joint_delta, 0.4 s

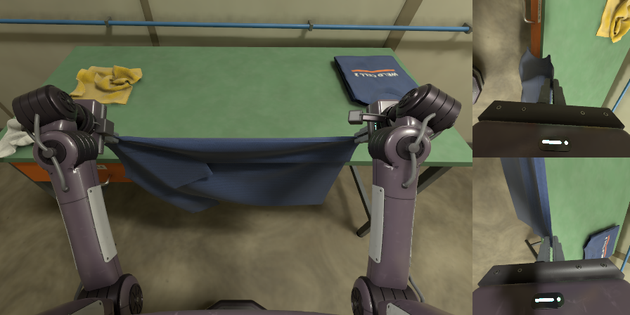R joints 15 7 6 118 32 -106 55, 536 -319 959, 50 0 -87, 87 0 50, 5. L joints 16 -1 14 119 10 -105 -114, 536 318 959, 50 0 -87, 87 0 50, 5. Torso joints 693. Base. Head 0 52. Camera 130 0 1397, 61 0 -79, 0 -100 0

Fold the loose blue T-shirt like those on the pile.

R503499499494500502500502 L502501499494500502501501 B515500500
